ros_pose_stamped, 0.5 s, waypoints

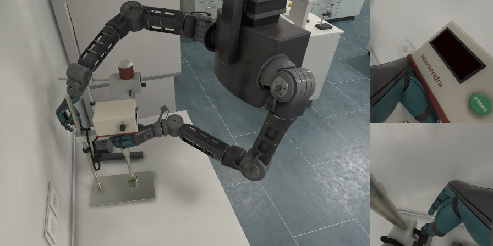R 661 -251 373, -9 46 -89, 91 -33 -26, 16, tips 15 22 126, 15 62 125, 7 44 74, -10 40 66. L 499 -144 374, 64 -77 -8, -77 -64 1, 96, tips 6 10 122, 17 -106 124, 2 -100 125, -14 -101 121. Base. Camera 669 747 1138, -35 -68 -64, -88 47 -1
right_pose: {position: {x: 0.6613, y: -0.2507, z: 0.3734}, orientation: {x: -0.811, y: -0.534, z: -0.091, w: 0.221}}
right_gripper: {position: 0.0158}
right_thumb: {thumb_x: 0.0151, thumb_y: 0.0219, thumb_z: 0.1262}
right_index: {index_x: 0.0153, index_y: 0.0618, index_z: 0.1252}
right_middle: {middle_x: 0.0067, middle_y: 0.0436, middle_z: 0.0736}
right_ring: {ring_x: -0.0099, ring_y: 0.0404, ring_z: 0.0657}
left_pose: {position: {x: 0.4992, y: -0.1435, z: 0.3739}, orientation: {x: 0.667, y: -0.310, z: 0.613, w: 0.289}}
left_gripper: {position: 0.0960}
left_thumb: {thumb_x: 0.0056, thumb_y: 0.0103, thumb_z: 0.1221}
left_index: {index_x: 0.0167, index_y: -0.1058, index_z: 0.1236}
left_middle: {middle_x: 0.0023, middle_y: -0.0996, middle_z: 0.1254}
left_ring: {ring_x: -0.0139, ring_y: -0.1010, ring_z: 0.1213}
base: {forward: 0.0000, left: 0.0000, turn_left: 0.000}

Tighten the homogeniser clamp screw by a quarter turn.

right_pose: {position: {x: 0.6601, y: -0.2517, z: 0.3492}, orientation: {x: -0.815, y: -0.534, z: -0.091, w: 0.206}}
right_gripper: {position: 0.0010}
right_thumb: {thumb_x: 0.0146, thumb_y: 0.0610, thumb_z: 0.1127}
right_index: {index_x: 0.0151, index_y: 0.0621, index_z: 0.1253}
right_middle: {middle_x: 0.0066, middle_y: 0.0437, middle_z: 0.0737}
right_ring: {ring_x: -0.0099, ring_y: 0.0403, ring_z: 0.0652}
left_pose: {position: {x: 0.4962, y: -0.1429, z: 0.3817}, orientation: {x: 0.670, y: -0.320, z: 0.607, w: 0.285}}
left_gripper: {position: 0.0829}
left_thumb: {thumb_x: 0.0158, thumb_y: -0.0339, thumb_z: 0.1254}
left_index: {index_x: 0.0197, index_y: -0.0810, index_z: 0.1288}
left_middle: {middle_x: 0.0046, middle_y: -0.0823, middle_z: 0.1245}
left_ring: {ring_x: -0.0123, ring_y: -0.0935, ring_z: 0.1223}
base: {forward: 0.0000, left: 0.0000, turn_left: 0.001}
